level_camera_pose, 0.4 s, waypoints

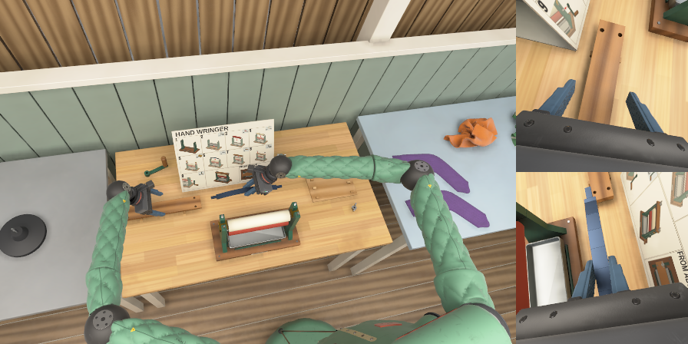R 85 1335 600, -55 82 -12, -21 0 98, 22. L -269 1396 550, 58 80 13, 21 0 -98, 82. Base. Camera 1462, 9 89 46, 100 -10 0
R521834400445582488479500598022 L433849388558580513521500402082 B500500500

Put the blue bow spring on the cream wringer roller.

R527802382445582487478500598008
